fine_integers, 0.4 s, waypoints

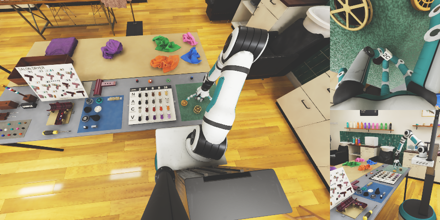R 488 -179 837, 0 0 -100, 97 -26 0, 23, tips 0 -16 148, 111 -36 130, 13 19 148, -10 17 146, -111 -36 130. Base. Camera 4 179 1688, 42 -4 -90, -10 -100 0
48767,-17927,83669,24874,19159,-17,2298,0,-1562,14808,11095,-3630,12962,1263,1895,14756,-1017,1731,14603,-11149,-3634,12954,0,0,0

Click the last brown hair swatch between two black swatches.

48351,-11858,87669,26348,17168,46,850,0,799,13371,11072,-3627,12945,118,9,13642,-26,51,13509,-11119,-3612,12951,1,-8,0
